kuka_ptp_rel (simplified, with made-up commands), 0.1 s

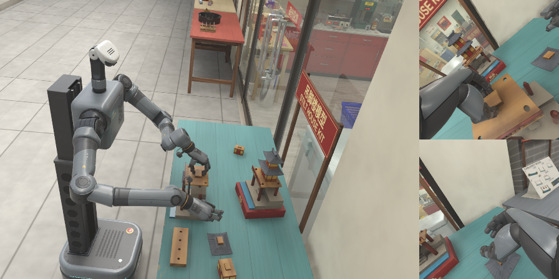R joints 13 74 -21 95 -136 25 -79, 653 -350 201, 60 56 -57, 69 -73 0, 29, tips 17 24 123, 26 70 125, 6 70 124, -13 40 66. L joints 51 10 -58 95 13 -98 75, 556 -100 198, 1 1 -100, -100 -7 -1, 29, tips 17 -24 123, 26 -69 124, 6 -69 124, -13 -42 57. Torso joints 708. Base. Camera 561 -1429 1273, 2 84 -55, 99 5 11

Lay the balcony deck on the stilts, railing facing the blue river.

R: PTP_REL {A1 0.00, A2 -0.04, A3 0.03, A4 0.04, A5 -0.09, A6 0.07, A7 0.03}
L: PTP_REL {A1 1.98, A2 -0.02, A3 -2.78, A4 -0.91, A5 1.95, A6 0.99, A7 3.01}
L: GRIP(14.0)
